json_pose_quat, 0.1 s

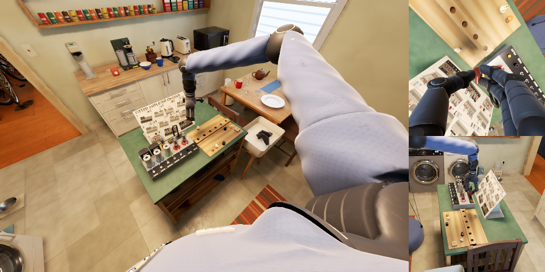R 881 -148 1070, 1 1 -100, -93 37 -1, 5, tips 0 -14 176, 15 14 178, -15 13 178. Base. Head -17 49. Camera 149 -15 1717, 62 -20 -76, -29 -96 1
{"arm": {"position": [0.881, -0.148, 1.070], "rotation": [0.006, -0.560, 0.828, 0.000], "gripper": 0.005, "thumb": [0.000, -0.014, 0.176], "index": [0.015, 0.014, 0.178], "middle": [-0.015, 0.013, 0.178]}, "base": [0.000, 0.000, 0.000], "head": [-0.294, 0.847]}

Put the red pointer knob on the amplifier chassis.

{"arm": {"position": [0.843, -0.100, 1.081], "rotation": [-0.001, -0.513, 0.859, 0.000], "gripper": 0.000, "thumb": [0.000, 0.008, 0.164], "index": [0.015, -0.004, 0.170], "middle": [-0.015, -0.004, 0.169]}}
